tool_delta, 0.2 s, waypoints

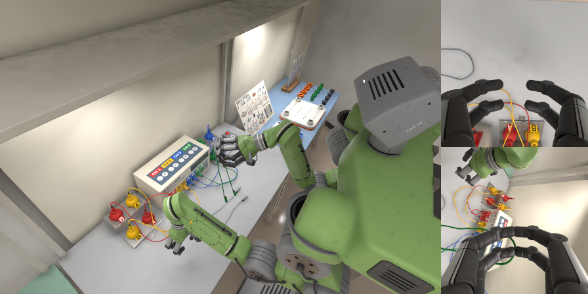R 9 584 574, -88 48 1, -48 -88 1, 0, tips 19 -4 131, 18 5 131, -18 7 131, -18 -7 131. L -117 878 393, 0 100 0, -57 0 -82, 33, tips 18 25 131, 18 -25 130, -18 -25 130, -18 25 130. Base. Camera 977, 2 68 73, 100 -3 0

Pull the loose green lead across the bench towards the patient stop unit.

R496512498497501499500t500520482i500470472m500470474r500530474 L500500500500500500499t500500500i500500500m500499500r500501500
